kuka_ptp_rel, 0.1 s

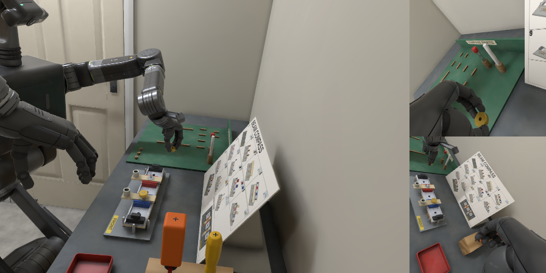R joints 110 57 -71 72 108 -92 -29, 518 -351 311, 0 0 -100, 64 77 0, 64, tips 14 7 124, 21 86 126, 4 87 125, -13 87 122, -27 89 109. L joints 111 26 -109 96 82 -107 142, 501 187 107, 0 1 -100, -23 -97 -1, 18, tips 16 -30 124, 24 -63 125, 5 -62 125, -10 -42 56, -22 -41 51. Torso joints 261. Base. Camera 846 -651 593, -23 87 -43, 94 31 11

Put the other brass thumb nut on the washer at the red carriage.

R: GRIP(64.0)
L: PTP_REL {A1 1.84, A2 -4.76, A3 -2.74, A4 -2.99, A5 4.66, A6 1.64, A7 2.78}
L: GRIP(3.5)
